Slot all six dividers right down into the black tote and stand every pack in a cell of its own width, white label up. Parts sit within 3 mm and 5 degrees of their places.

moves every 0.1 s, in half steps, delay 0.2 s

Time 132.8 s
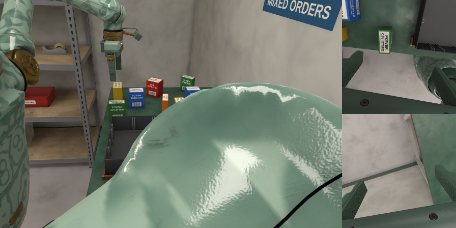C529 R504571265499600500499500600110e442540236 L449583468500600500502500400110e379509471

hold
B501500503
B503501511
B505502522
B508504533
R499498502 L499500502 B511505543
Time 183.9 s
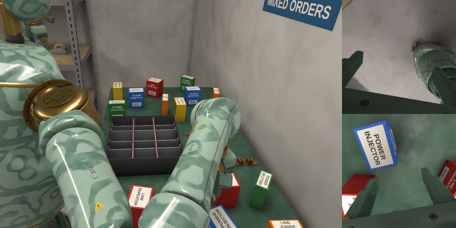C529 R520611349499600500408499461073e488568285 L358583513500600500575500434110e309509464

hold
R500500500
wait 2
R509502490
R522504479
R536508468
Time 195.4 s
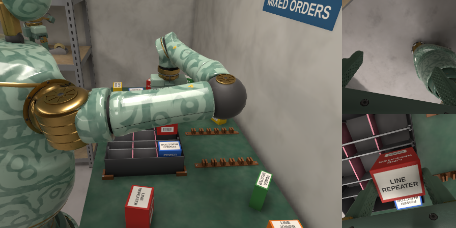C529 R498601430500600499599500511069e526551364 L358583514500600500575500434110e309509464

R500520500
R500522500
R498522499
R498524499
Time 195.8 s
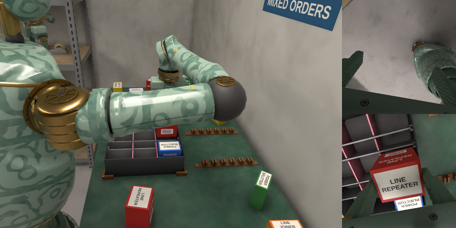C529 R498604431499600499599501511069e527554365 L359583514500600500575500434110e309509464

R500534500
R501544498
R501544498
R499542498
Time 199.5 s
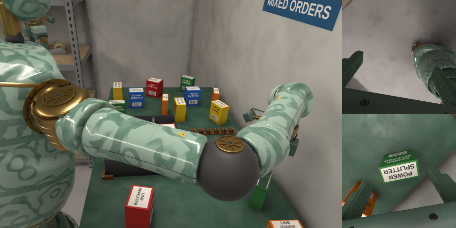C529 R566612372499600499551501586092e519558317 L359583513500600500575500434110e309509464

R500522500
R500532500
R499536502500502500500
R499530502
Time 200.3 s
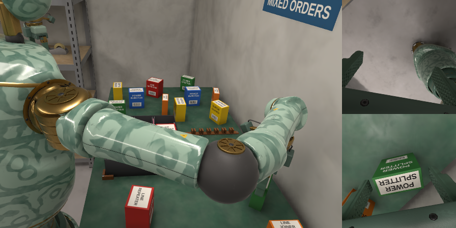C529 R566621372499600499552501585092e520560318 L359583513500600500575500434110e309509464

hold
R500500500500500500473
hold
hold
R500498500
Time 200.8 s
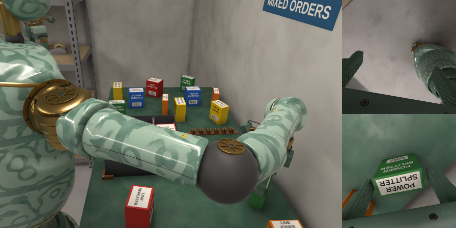C529 R566621372499600499552502585069e520560318 L358583513500600500575500434110e309509464

R500488500
R500470500500500500495
R493440502500502500500
R483410510500506500500e499478498
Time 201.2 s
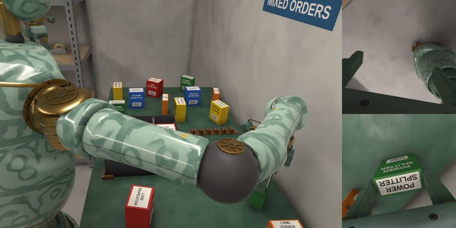C529 R566618372499600499552501586069e520559318 L359583513500600500575500434110e309509464

R462400525500514500500e501472502
R437410541500524500500
R416432556500532500500
R403460565499538502500
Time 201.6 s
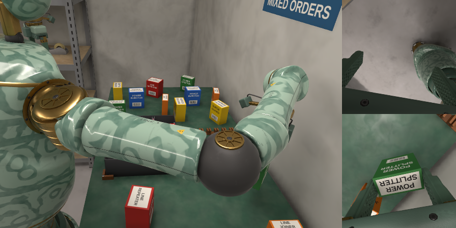C529 R559599378500600499561501580069e519554318 L358583513500600500575500434110e309509464

R396480569499542502500
R394492570499542502500
R391498572501540502500
R391500572501540502500
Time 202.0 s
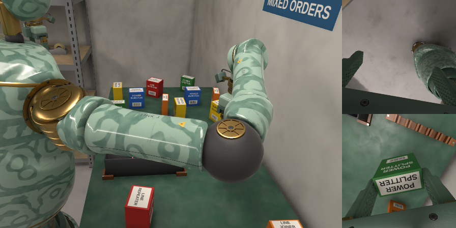C529 R538593392500600499581501558069e522552323 L359583513500600500575500434110e309509464

R391502572499542502500e519488565
R394502570500542500500
R401504566502538501500
R412508557501534502500
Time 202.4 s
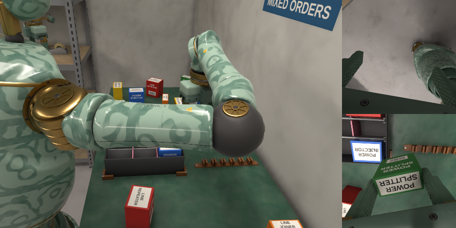C529 R515593407500600498595500531069e526550337 L358583513500600500575500434110e309509464

R434510542501524502500
R458510526501516502500
R478510513
R491510504500504500500
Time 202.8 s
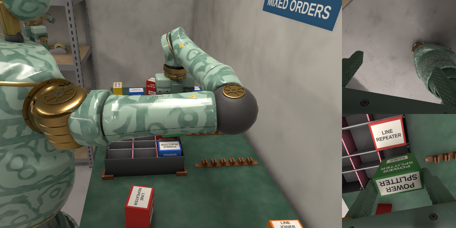C529 R501595417500600499599500513069e527551350 L358583514500600500575500434110e309509464

R498506501
hold
hold
hold
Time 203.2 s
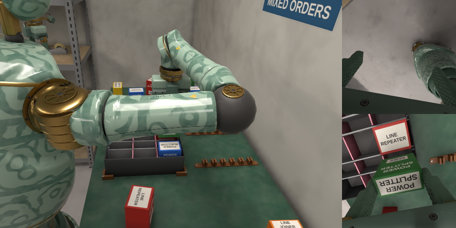C529 R500596417500600499599500511069e527552352 L358583513500600500575500434110e309509464

R498508499
R498516499
R499522498
R499524498499500502500
R499524498
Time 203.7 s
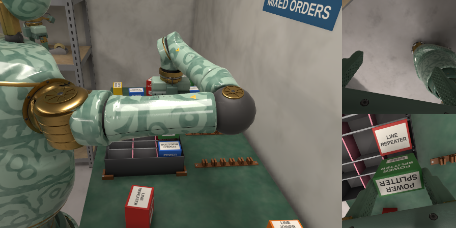C529 R500599417500600499599500511069e527553351 L358583514500600500575500434110e309509464

R500526500
R500526500
R500526500
R501532498
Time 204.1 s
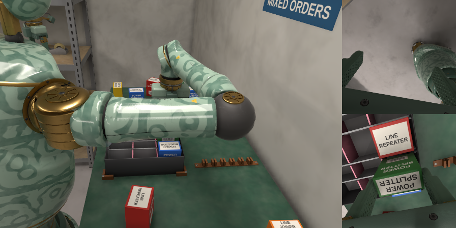C529 R500605417499600499599501511069e528556351 L358583513500600500575500434110e309509464

R499542498
R498546499
R500546500
R500534500
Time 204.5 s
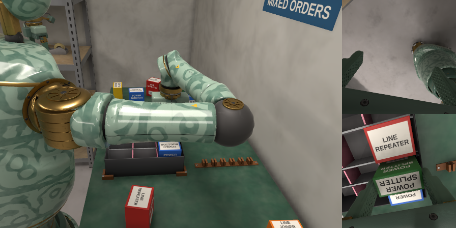C529 R500613417499600499599501511069e528561351 L358583513500600500575500434110e309509464

R499520498
R498510499
R500502500
hold
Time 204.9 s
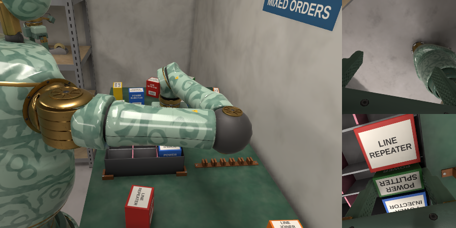C529 R500619417499600499599501511069e528563351 L359583513500600500575500434110e309509464

hold
R501500498500500500517
hold
hold
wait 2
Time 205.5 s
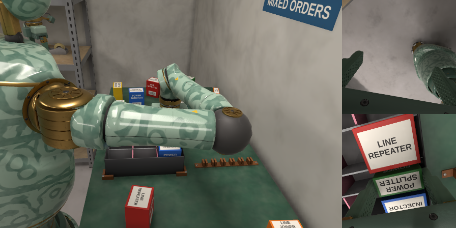C529 R500620417499600499599501511069e528563351 L358583513500600500575500434110e309509464

hold
R498496499
R498478499
R504460495
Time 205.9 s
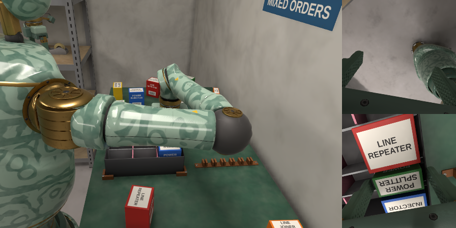C529 R500620417499600499599501511086e528563351 L359583513500600500575500434110e309509464

R527452470
R552452440
R568468417500502500500
R578488405500502500503
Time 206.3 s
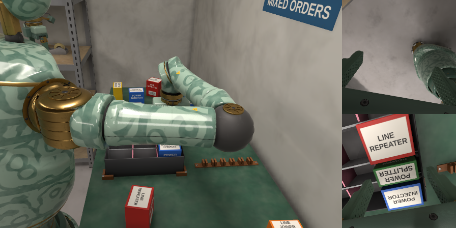C529 R503612413499600499599501511086e527559342 L358583514500600499575499434110e309509464

R583498402500502500500
R583500402
R581500402499502498500
R581500402499504498500
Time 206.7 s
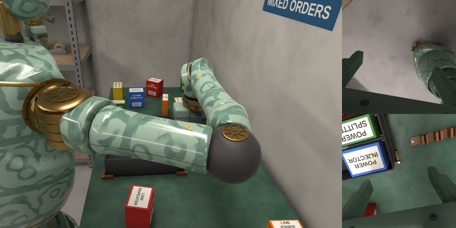C529 R520609393498600500600502510089e520559318 L358583513500600499575499434110e309509464

R583500402
R585502401
R583502402498502499500
R583500402498502499503
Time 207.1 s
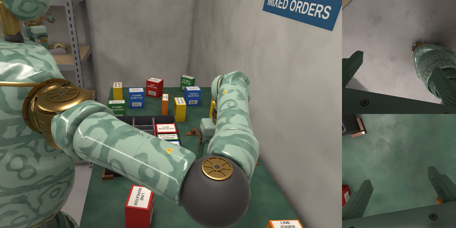C529 R538609372499600500600501508089e511560304 L358583513500600500575499434110e309509464

R583500401499502498500e482506476
R580504404499502498500e488506484
R573506414e495504495
R558508431499502498500e501500498
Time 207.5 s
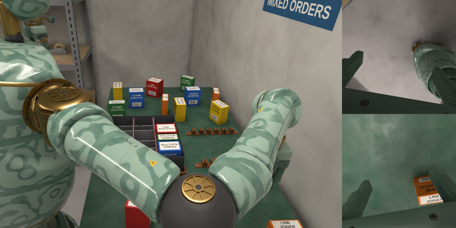C529 R555609351499600500600502507092e506561299 L358583513500600500575499434110e309509464

R540510453e501500502
R524510471e503500503
R512506487
hold
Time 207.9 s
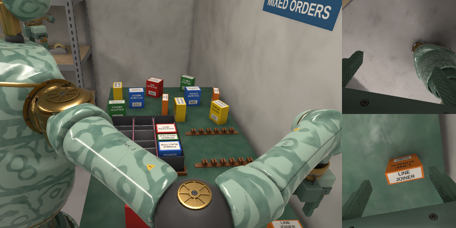C529 R566611338499600500600501506092e506561299 L358583513500600500575500434110e309509464

hold
hold
R500510500
R500522500
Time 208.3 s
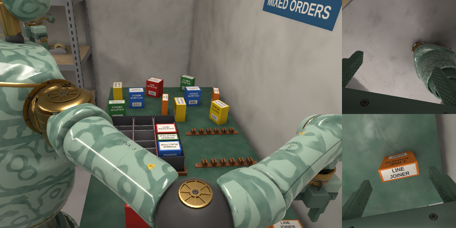C529 R567611337499600499600501506092e506561299 L358583513500600500575500434110e309509464

R500532500
R500538500
R500530500
R498518499
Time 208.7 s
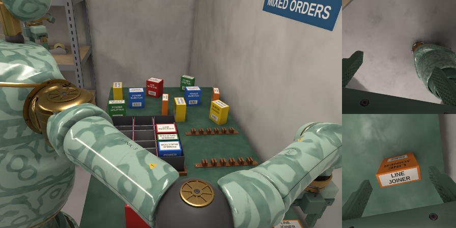C529 R567618337499600499600501506092e506561299 L358583513500600500575500434110e309509464

R498508499
hold
hold
hold
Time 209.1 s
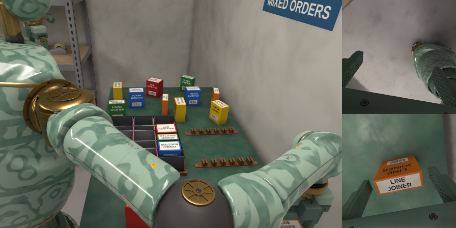C529 R567621337499600499600501506092e506561299 L359583513500600500575500434110e309509464

R500498500500500500473
hold
hold
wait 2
R498500499500500500495
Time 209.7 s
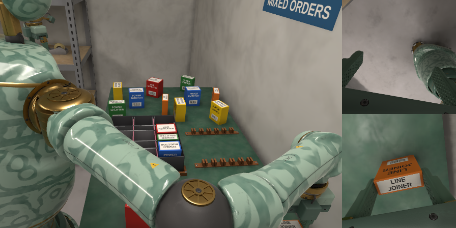C529 R567620337499600499600501506069e506561299 L359583513500600500575500434110e309509464

R498490499
R500470500
R494442507
R483412516
R462402533
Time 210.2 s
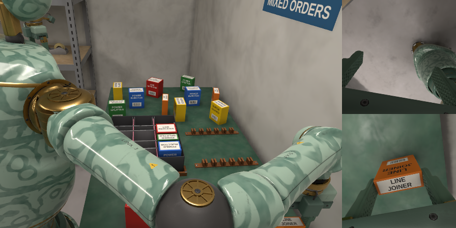C529 R567614338499600499600501506069e506561299 L359583513500600500575500434110e309509464

R442416552
R425442569499498502500
R414466580
R406484586
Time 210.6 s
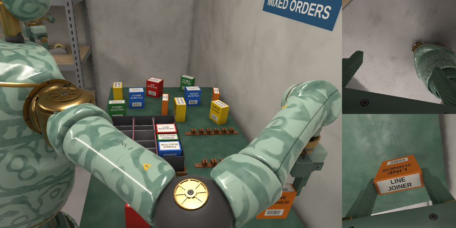C529 R556597348500600499600500506069e506559299 L358583513500600500575500434110e309509464

R404496586501498502500
R406500586
R406500586
R406500586500498500500
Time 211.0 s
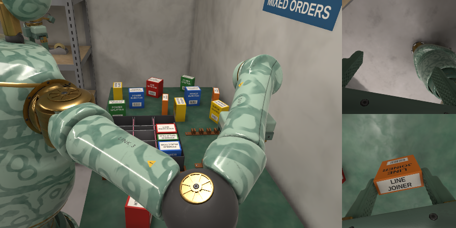C529 R536595367500600499600500507069e509559302 L358583513500600500575500434110e309509464

R404500586e541488561 Le500498500
R403500587501498502500e544482574
R405498588501498502500e545478585
R404500586e544488605
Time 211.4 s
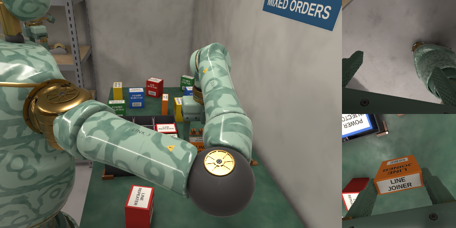C529 R516595385500600499600500508069e518557315 L358583513500600500575500434110e309509464

R403500587e540490619
R403502587501498502500
R404500586
R404500586502498501500
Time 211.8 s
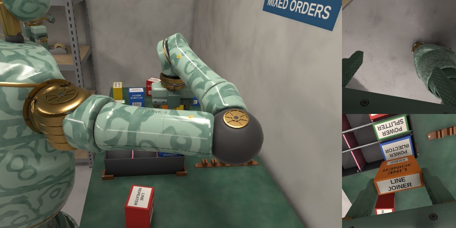C529 R496595404500600499600500509069e527554340 L359583513500600500575500434110e309509464

R404500586
R403502587501498502500
R403504587501498502500
R410508579
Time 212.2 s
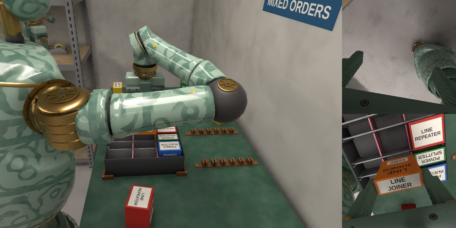C529 R476595422500600499599500510069e525553371 L358583514500600500575500434110e309509464

R424514566
R443520549
R467522528502498501500
R484518512
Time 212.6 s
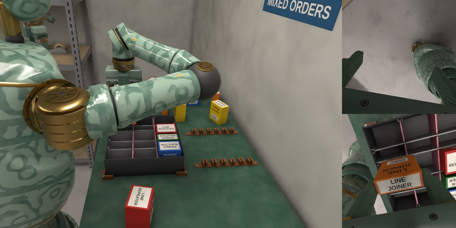C529 R460598436500600499599500511069e517554393 L358583514500600500575500434110e309509464

R495512503
R498506499
hold
R500500500
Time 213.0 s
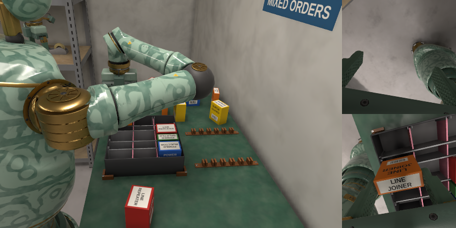C529 R458601438500600500599500512069e516556395 L358583513500600500575500434110e309509464

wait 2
R499508498
R499518498
R501524498
R500528500
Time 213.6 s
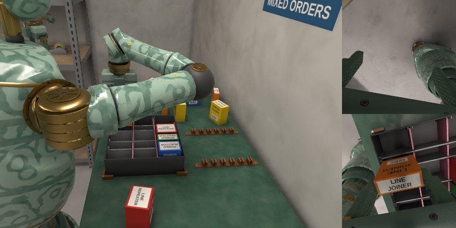C529 R458602438500600500599500512069e516557395 L358583514500600500575500434110e309509464

R500534500
R500538500
R501548498e498536499
R499552498e496540499
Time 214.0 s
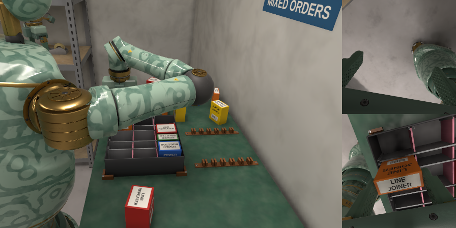C529 R458609438500600500599500512069e516562395 L358583514500600500575500434110e309509464

R498540499500500500500
R500524500
R500512500
hold
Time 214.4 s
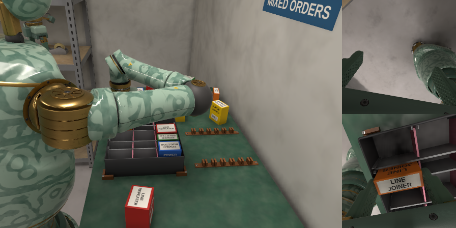C529 R458619438500600499599500512069e516568394 L358583513500600500575500434110e309509464

hold
R501500498500500500517
hold
hold
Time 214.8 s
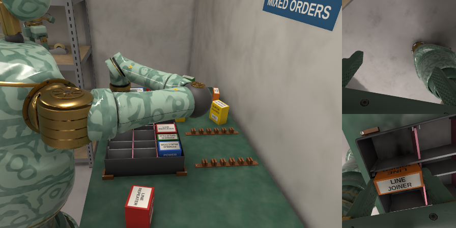C529 R458620438500600499599500512079e516568394 L358583513500600500575500434110e309509464

hold
R498492499
R498482499
R500468500
R500456500
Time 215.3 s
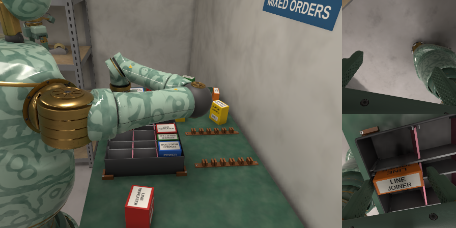C529 R458619438500600499599500512086e516567394 L358583514500600500575500434110e309509464

R501458498
R498472499
R500484500
hold
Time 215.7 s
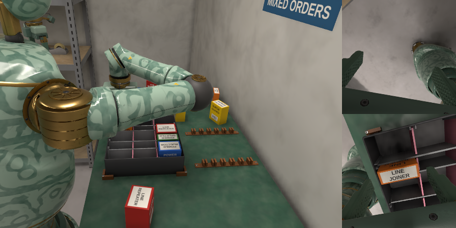C529 R458611438500600500599500512086e516562395 L358583513500600500575500434110e309509464

R501498498
hold
hold
B500502499
B500508496
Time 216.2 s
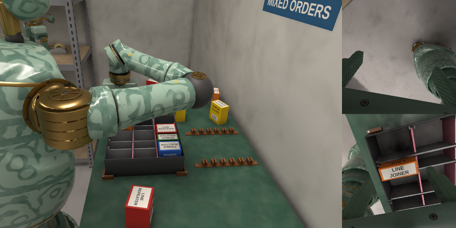C529 R459609438500600499599500512086e516562395 L358583513500600500575500434110e309509464

B499517492
B499526488
B499534485
B499540482
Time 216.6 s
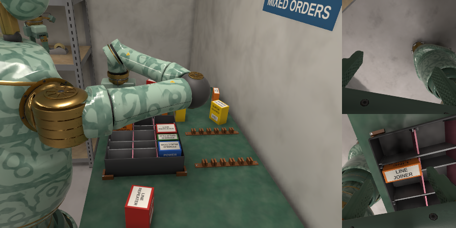C529 R455609440500600500600500509086e511562396 L357583518500600500573500432110e306509470

B499545479
B499550477
B499552476
B499552476
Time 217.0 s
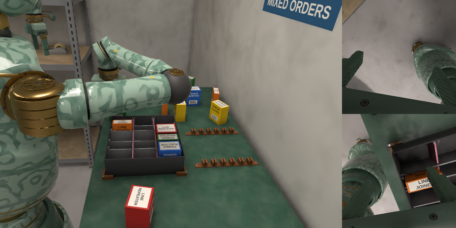C529 R444609449500600499600500503086e498562401 L351583532500600500569500428110e297509487

B499550477
B499547478
B499545480
B499539482
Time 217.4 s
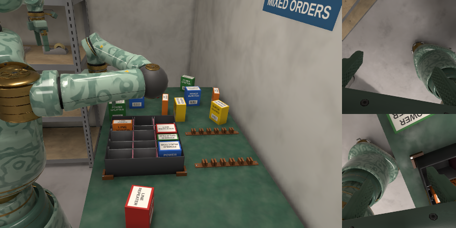C529 R433609459500600499600500496086e483562408 L346583549500600500564500423110e289509508

B499532485
B499524489
B499515493
hold
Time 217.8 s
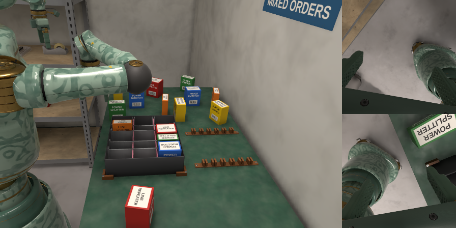C529 R426609467500600499600500492086e473562413 L343583560500600499560499420110e284509521

hold
hold
hold
hold
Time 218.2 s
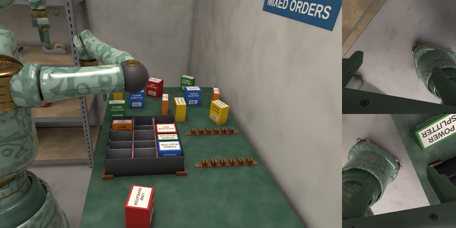C529 R425609467500600499600500491086e472562413 L343583561500600500560500420110e284509523

hold
hold
R503500518500512500500
R509500542500528500503
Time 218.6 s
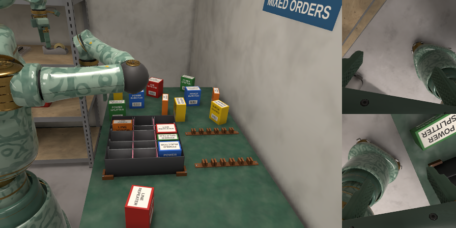C529 R425609467500600499600500491086e473562413 L343583561500600500560500420110e284509523

R517498575500550500500
R524498602500570500500
R526500617500582500500
R527500621502584499505
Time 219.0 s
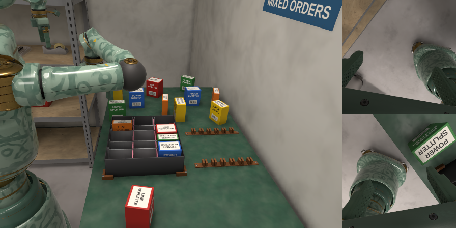C529 R429609482499600499590500457086e468563423 L343583561500600500560500420110e284509523

R528498624502584499500
R529500622502582499500
R524502608502574499500
R519504588503562497500
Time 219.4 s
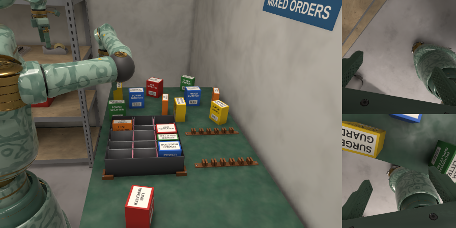C529 R435610508499600498549499413091e456563440 L343583561500600500560500420110e284509523

R515504560503542497500
R509506536502524499500
R506504516502510499500
R503500505
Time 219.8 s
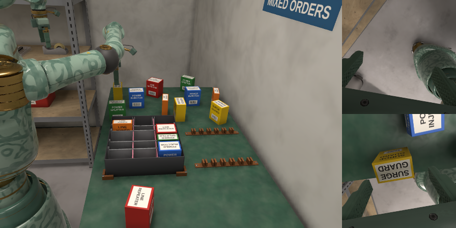C529 R438611522500600498517499402091e443562450 L342583561500600500560500420110e284509523

hold
hold
R498508499
R498522499
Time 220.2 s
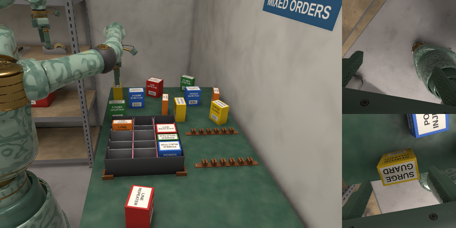C529 R438611522500600499516499401091e442562451 L342583561500600500560500420110e284509523

R498534499
R498536499
R498530499
R500520500
